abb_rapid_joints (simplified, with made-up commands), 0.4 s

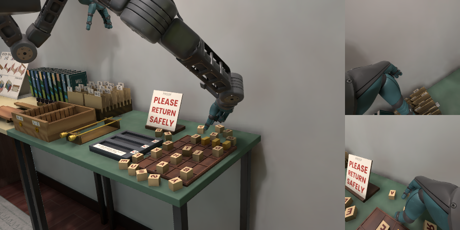R joints 14 58 -44 61 -45 39 124, 456 -441 861, -10 49 -87, 98 21 1, 24, tips 15 19 124, 15 74 125, 6 43 75, -10 40 66. L joints 25 13 -28 132 6 -114 33, 457 116 1211, 0 0 -100, -100 0 0, 96, tips 15 12 123, 21 -106 124, 4 -106 125, -13 -107 122. Torso joints 548. Camera -414 -1000 1235, 73 61 -31, 63 -78 -6
T_ROB_R: MoveAbsJ [13.8,58.0,-44.4,61.0,-44.6,39.3,124.4], v10, fine, tool0;
T_ROB_R: g_MoveTo 24.1;
T_ROB_R: Set_thumb [15.3,19.5,124.3];
T_ROB_R: Set_index [15.0,73.7,125.1];
T_ROB_R: Set_middle [6.1,43.5,74.6];
T_ROB_R: Set_ring [-10.1,40.3,66.5];
T_ROB_L: MoveAbsJ [24.9,13.3,-28.0,131.5,6.3,-114.4,32.9], v10, fine, tool0;
T_ROB_L: g_MoveTo 96.0;
T_ROB_L: Set_thumb [15.0,12.0,123.1];
T_ROB_L: Set_index [21.1,-105.6,124.2];
T_ROB_L: Set_middle [4.0,-106.2,125.3];
T_ROB_L: Set_ring [-12.6,-106.9,121.5];
Set_torso [548.1];

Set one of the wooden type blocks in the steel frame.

T_ROB_R: MoveAbsJ [16.2,55.2,-43.2,52.6,-43.6,44.9,120.2], v100, fine, tool0;
T_ROB_R: Set_thumb [15.2,19.7,124.3];
T_ROB_R: Set_index [14.7,73.7,125.0];
T_ROB_R: Set_middle [6.0,42.8,74.2];
T_ROB_R: Set_ring [-10.1,39.6,66.0];
